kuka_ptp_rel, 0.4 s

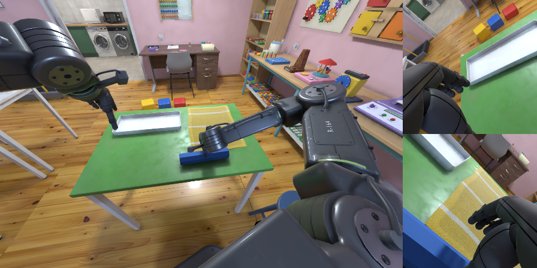R joints 103 58 -124 130 36 -74 104, 478 -236 90, 9 -3 -100, 95 -30 9, 75, tips 13 -4 105, 18 83 106, 3 84 105, -10 83 102, -24 83 88. L joints 133 23 -114 102 92 -68 77, 525 37 327, 0 0 -100, -100 0 0, 81, tips 13 10 103, 18 -89 104, 3 -90 105, -11 -90 102, -24 -88 86. Torso joints 646. Base. Head -28 44. Camera 127 -40 560, 64 -34 -69, -47 -88 0

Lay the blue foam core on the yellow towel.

R: PTP_REL {A1 0.29, A2 -0.29, A3 -0.51, A4 -0.13, A5 -0.04, A6 0.20, A7 0.35}
R: GRIP(55.2)
R: SET_thumb({thumb_x 0.0, thumb_y 7.1, thumb_z 0.6})
R: SET_index({index_x 0.0, index_y -4.9, index_z 0.4})
R: SET_middle({middle_x 0.1, middle_y -3.9, middle_z 0.5})
L: PTP_REL {A1 0.10, A2 -0.01, A3 0.12, A4 -0.18, A5 0.20, A6 -0.14, A7 -0.22}
SET_torso({t1 -1.7})
